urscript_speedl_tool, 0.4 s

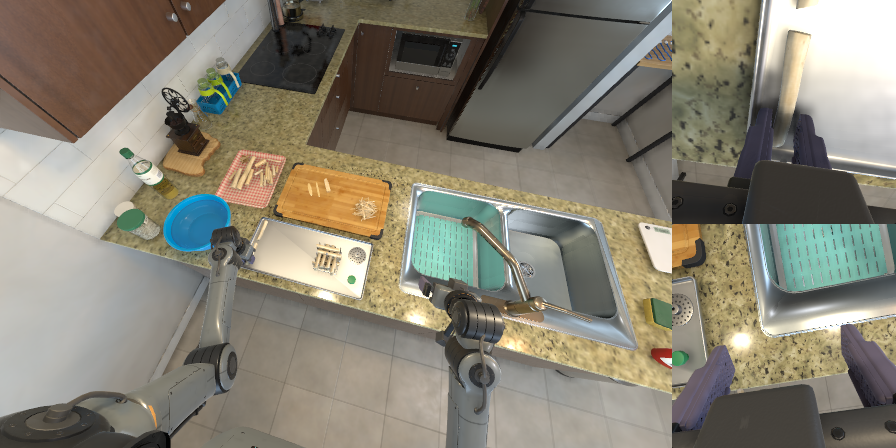R 292 653 137, 13 87 48, 97 0 -26, 94. L -348 882 294, 0 100 0, 97 0 -26, 21. Base. Head 15 63. Camera 1815, 0 89 45, 100 0 0

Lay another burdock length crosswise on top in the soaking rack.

speedl(in_tool([0.000, 0.000, 0.000, 0.00, 0.00, 0.00]), a=5) # right
rq_move(0) # right
speedl(in_tool([0.004, 0.017, -0.021, 0.00, 0.00, 0.13]), a=5) # left
rq_move(225) # left
set_base([0.000, 0.000, 0.000])
set_head([0.00, 0.00])
